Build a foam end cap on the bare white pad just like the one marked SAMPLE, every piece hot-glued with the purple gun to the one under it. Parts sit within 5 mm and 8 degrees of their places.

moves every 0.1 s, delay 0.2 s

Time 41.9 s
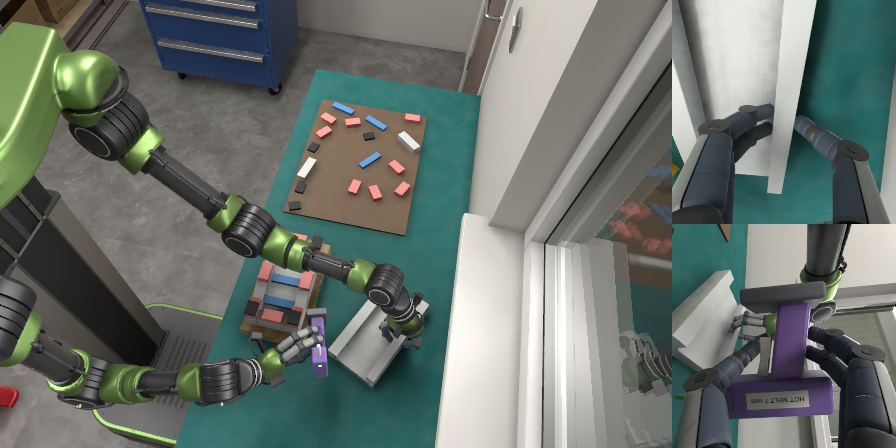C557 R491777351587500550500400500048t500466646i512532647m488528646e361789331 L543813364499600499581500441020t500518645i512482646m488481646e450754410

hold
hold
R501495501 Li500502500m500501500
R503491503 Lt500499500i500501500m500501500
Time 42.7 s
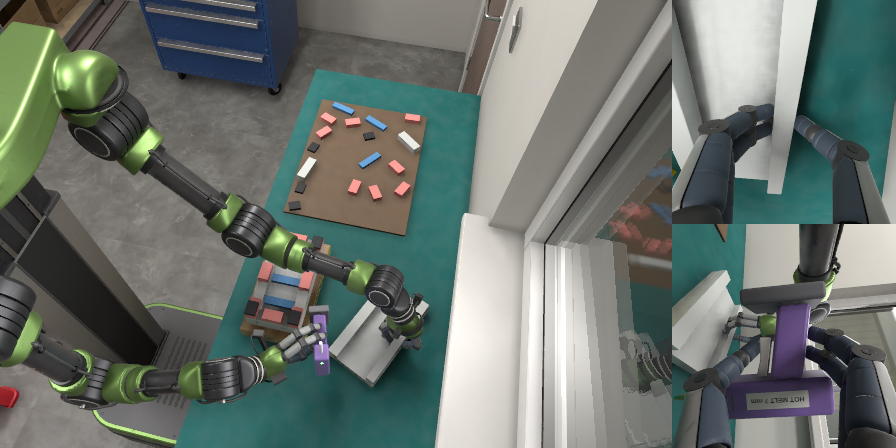C557 R493774352587500550500400500048t500466646i512532647m488528646e363789331 L543815365499600499581500441021t500519645i512481646m488481646e450754410

R519496513 L497474513499501500500t500507500i500493500m500494500
R519497513 L496470528499502500500m500495500
R519498514 L494475549500504500500
R519498514500500500500 L493484566500505500500
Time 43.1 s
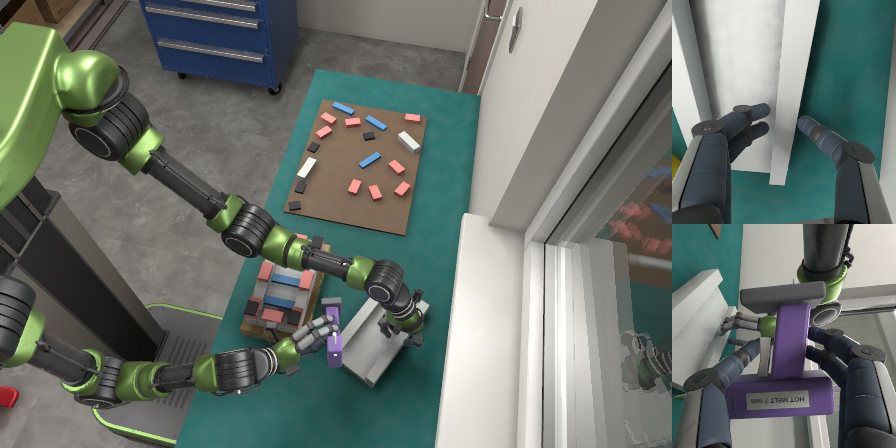C557 R500773356587500550500400500048t500466646i512532647m488528646e370788331 L542809367499600498580500441033t500525645i512475646m488475646e449756411

R519499514 L492492576500505500500t500501500
R520499513 L491496579500505500500
R520500513 L491497579500505500500
R519500513 L491498578500505500500
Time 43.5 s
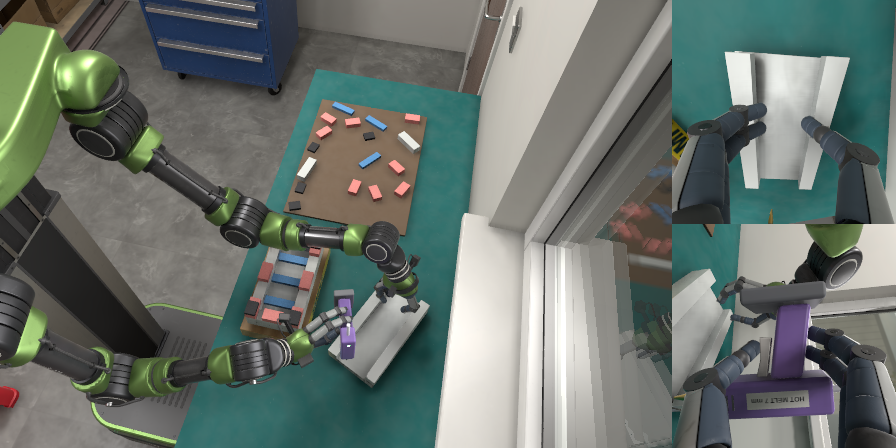C557 R506773360587500550500400500048t500466646i512532647m488528646e377787332 L541804386499600498577499437038t500528645i512473646m488473646e445763421

R519500513 L491498578501504500500
R519501513 L491499578501504500500
R519503513 L491499578501503500500
R518505512 L491500578500503500500
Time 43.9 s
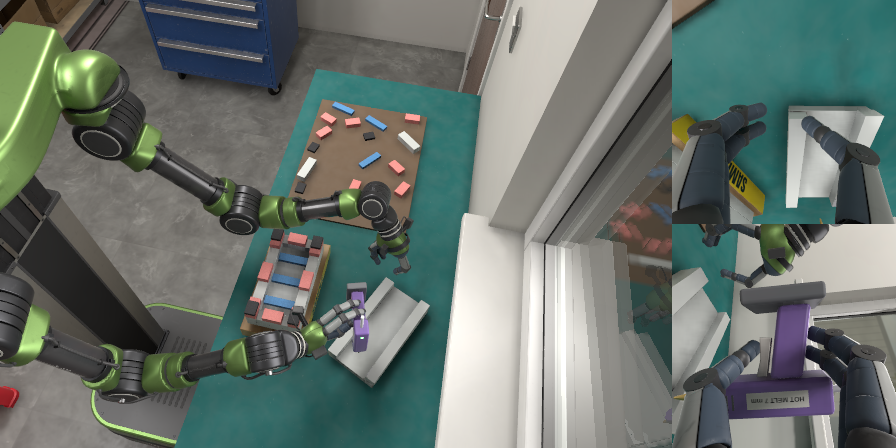C557 R514773366587500550500400500048t500466646i512532647m488528646e384785333 L537803417500600498573499432038t500528645i512473646m488473646e441769434

R515510510 L491499578500503500500
R511513507 L491499578
R506515504 L491500578501502500500
R502512501 L490500578501503500500
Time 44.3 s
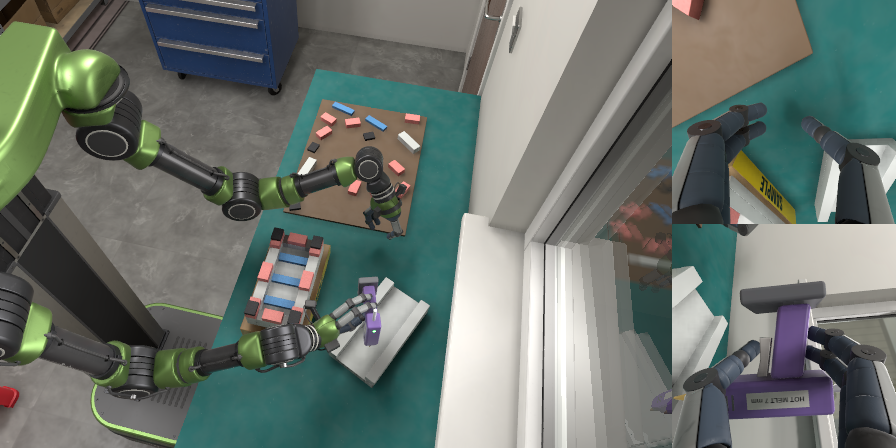C557 R521776370587500550500400500048t500466646i512532647m488528646e390783334 L535804445500600498571499429038t500528645i512473646m488473646e439770446

R499508500 L490501578501503500500
R498505499 L490501577501503500500
L491502577501503500500
L491503577501503500500
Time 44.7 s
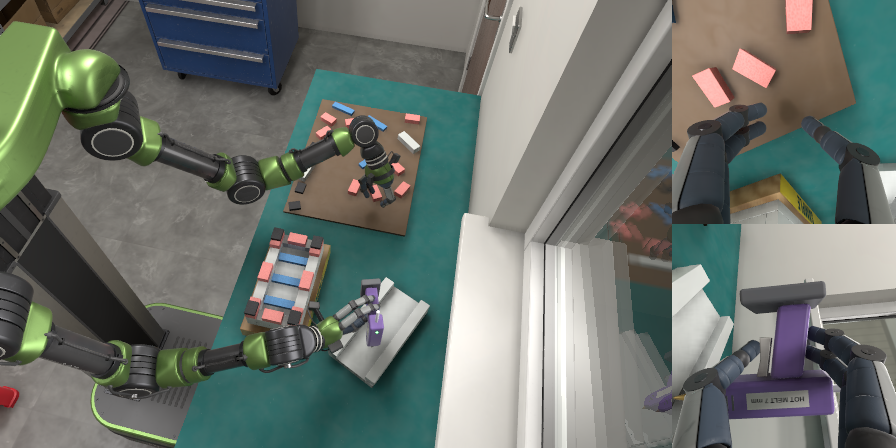C557 R522781371587500550500400500048t500466646i512532647m488528646e390783335 L532804473500600499568499427038t500528645i512473646m488473646e440768457

R499499499 L491505577501503500500
L491508575501504500500
L492517564
L493524549500503499500
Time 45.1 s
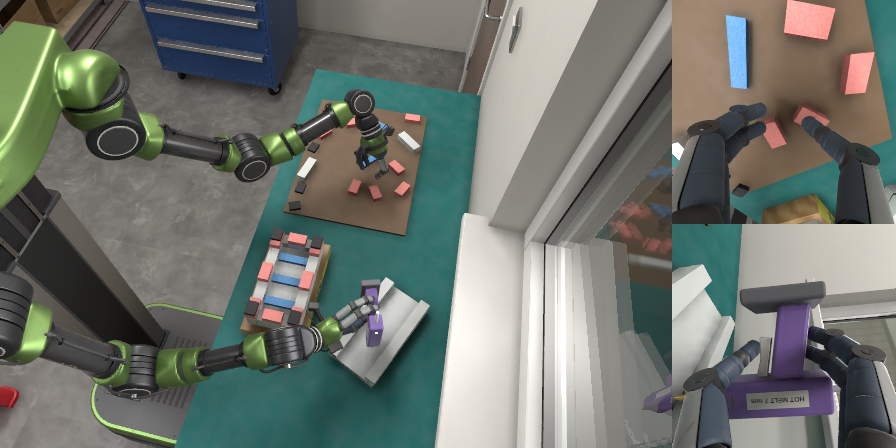C557 R522781371587500550500400500048t500466646i512532647m488528646e390783334 L529806501500600499565500424038t500528645i512473646m488473646e442761471

L495523528
L497515513
L498507502501500500500
hold
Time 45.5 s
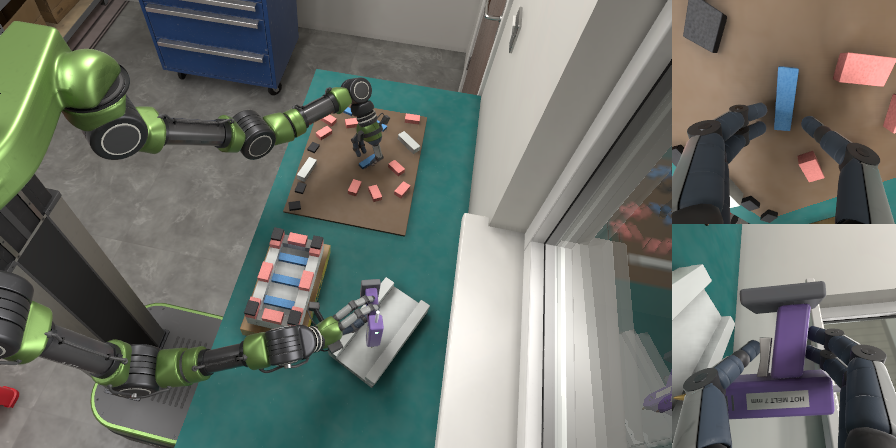C557 R522781371587500550500400500048t500466646i512532647m488528646e390783334 L527813517500600499563499422038t500528645i512473646m488473646e445751482

hold
hold
hold
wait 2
R498499498 L499498498
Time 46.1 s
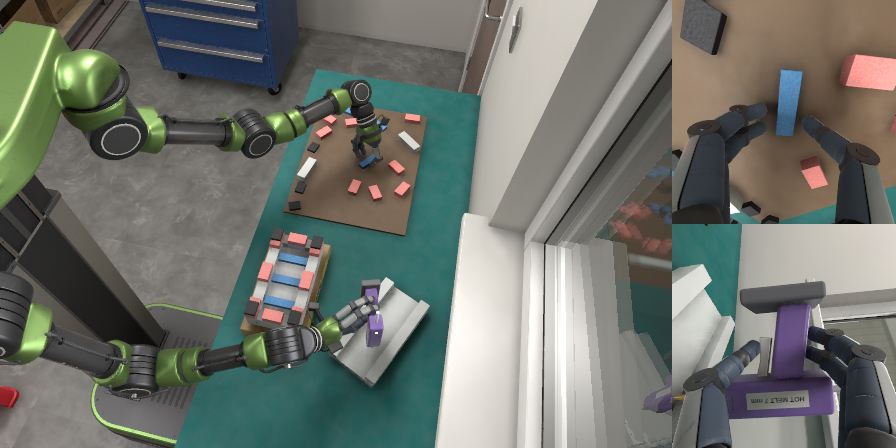C557 R522781371587500550500400500048t500466646i512532647m488528646e390783334 L527816518500600499563500422038t500528645i512473646m488473646e445750483

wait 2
R499498499
L498498499
hold
R498501499t500509498i500495500m500496500 L498501498t500492500i500507500m500508500
R497506499t500513497i500492499m500494499 L497505496501500499500t500499500i500501500m500501500
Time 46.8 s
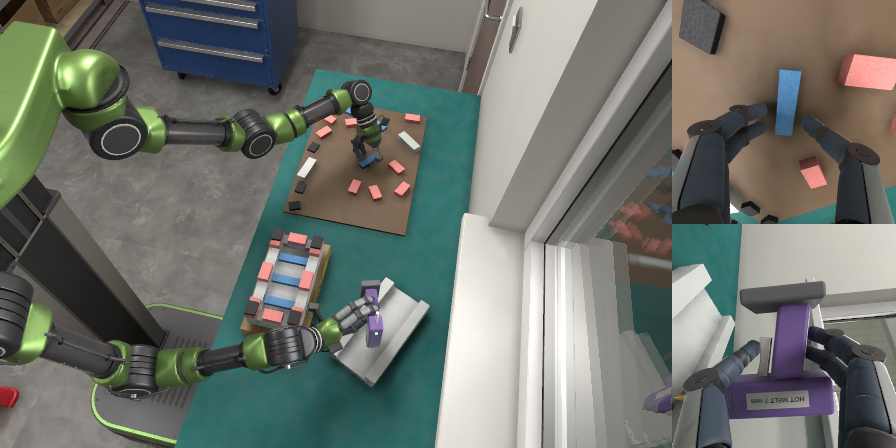C557 R522781370587500550500400500048t500466646i512532647m488528646e390783334 L527815517500600499563500422038t500528645i512473646m488473646e445750482

R497510499m500493499 L497508495t500496499i500503499m500503499
R498510499i500492499m500493499 L498507497t500496500i500504500m500504500
R495506502m500493499 L499504498t500496501i500504501
R490503506 Lt500497501i500503501
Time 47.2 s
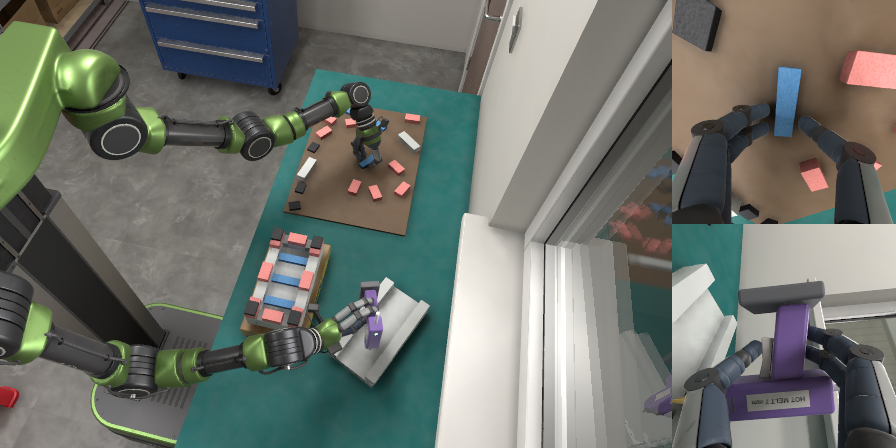C557 R522783370587500550500400500044t500468645i512531647m488528646e389784334 L527817517500600500563500422032t500525645i512476646m488476646e444752481

R486500510 Lt500496500i500504500m500504500
R484499511 Lt500497499i500502499m500502500
R486498509 Lt500493498i500505499m500505499
R491498505 Lt500490497i500508498m500507498
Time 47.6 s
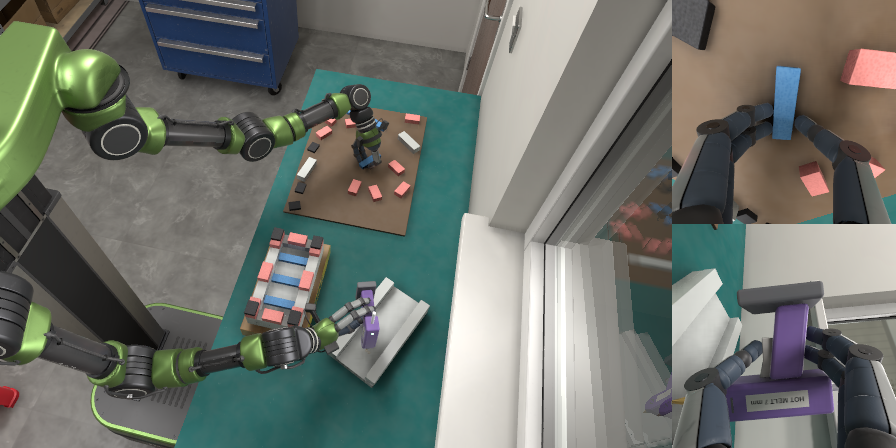C557 R520785372587500550500400500043t500469645i512530647m488526647e387784335 L527818516500600500563500422023t500520646i512480647m488481646e444752481

Lt500491497m500507498
Lt500492497i500508498m500507498
Lt500493498i500507498
Lt500495498i500505498
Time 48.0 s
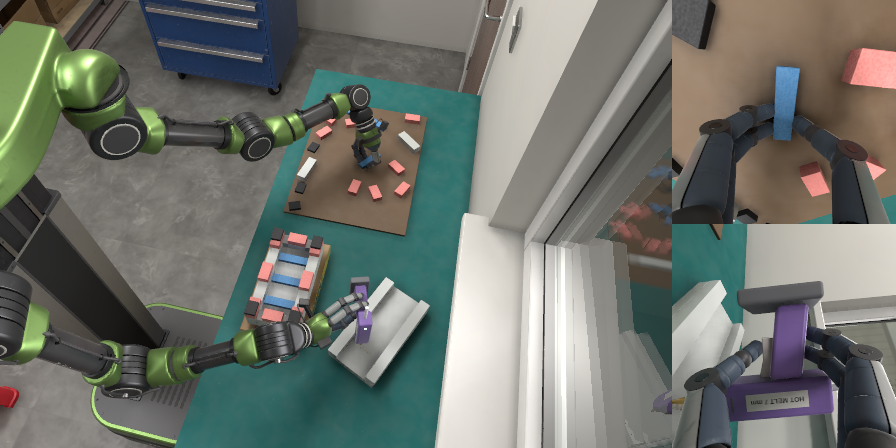C557 R516785375587500550500400500043t500469645i512530647m488526647e384785335 L527819516500600500563500422017t500516645i512483646m488483646e444752481

Rt500508499i500495499m500496499 L498495499t500497499i500503499m500504499
Rt500506499i500496499m500497499 L498488500m500502499
R499498500t500505499i500497499m500498499 L498476491500502500500t500499500i500502500
R499495499i500497499 L497463477500505500500i500501500m500501500
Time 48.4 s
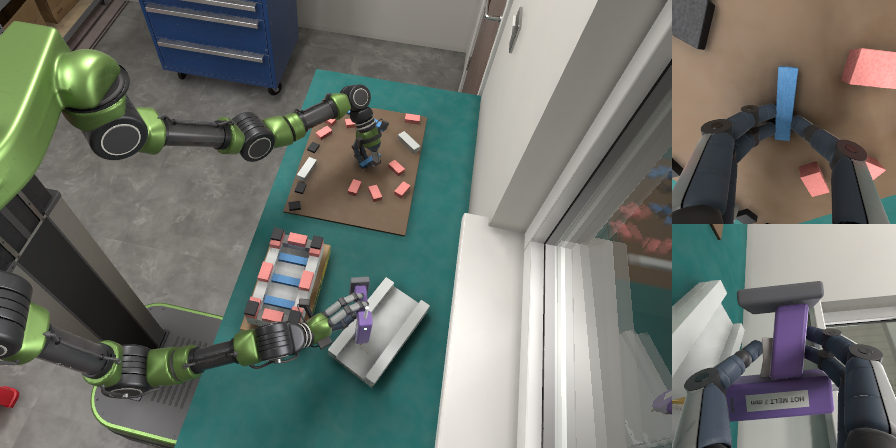C557 R516785375587500550500400500043t500469645i512530647m488526647e384785335 L527818516500600500563500422014t500515644i512484646m488485646e444752481

R499492499t500505499i500497499 L496461457500510500500
R498488499m500498500 L495469440500514500500
R498485499i500497500 L494481428500516500500
R498481499t500505500 L494488423500518501500t500499500
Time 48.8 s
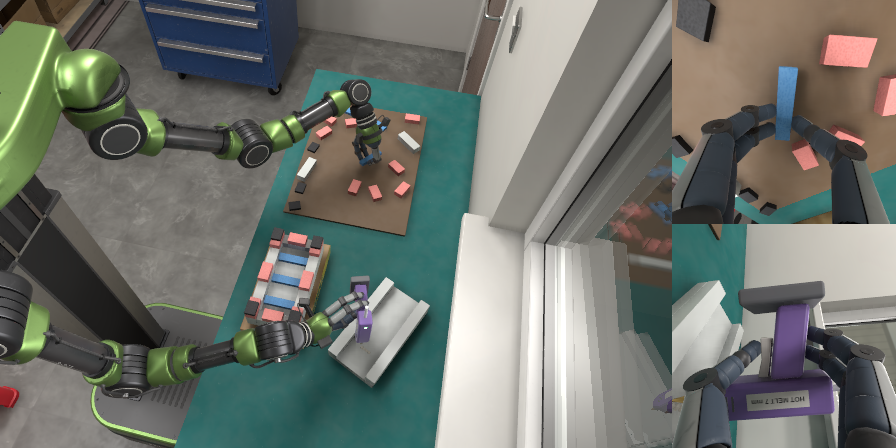C557 R516784375587500550500400500046t500467645i512531647m488528646e384785335 L527808510501600500559500419015t500516645i512484646m488484646e442757477

R496479496i500497500 L493492422499519501500
R492479492 L493494422499519501500
R487482487 L493495422499520500500t500499500i500501500m500501500
R484487483500499499500m500498500 L494495422500520500500
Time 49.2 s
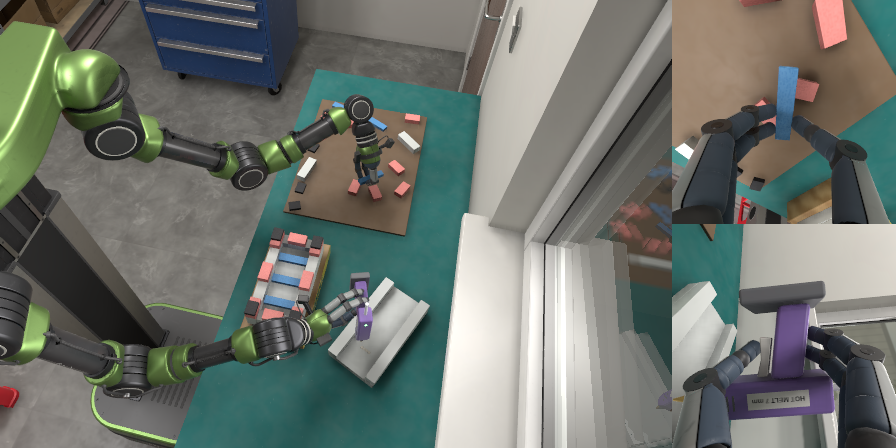C557 R516779374587500550500400500047t500466646i512532647m488528647e385785335 L525803484501600501540500409016t500517645i512484646m488484646e440765465

R482491481 L494496422500520500500t500499500
R481494481 L494497422500520500500m500500499
R481495480 L494498423499521500500i500501500
R481496480 L494498423499521500500t500499500i500500499m500499500
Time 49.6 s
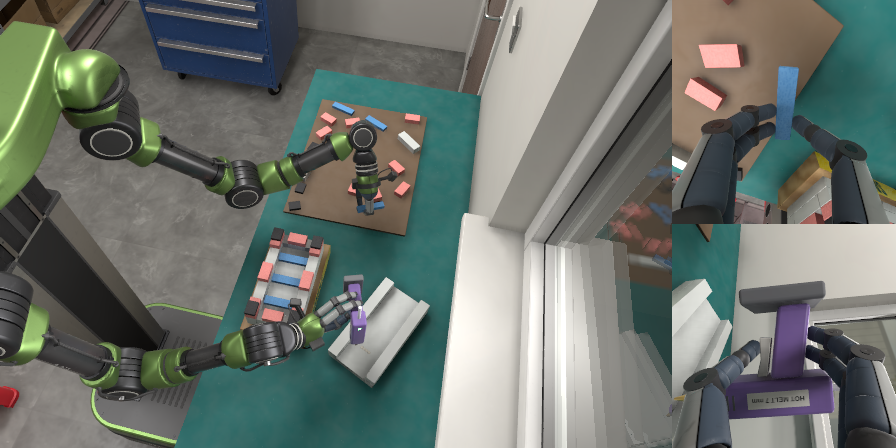C557 R511774369586500551500400500048t500466646i512532647m488528647e382786334 L523801457501600501517501401016t500517645i512484646m488484646e439769453

R481496480 L494498423499521501500m500500501
R480498480 L494498422499521500500
R480499480i500497499 L494498423500521500500i500501500m500501500
R481499480 L493499423500520500500
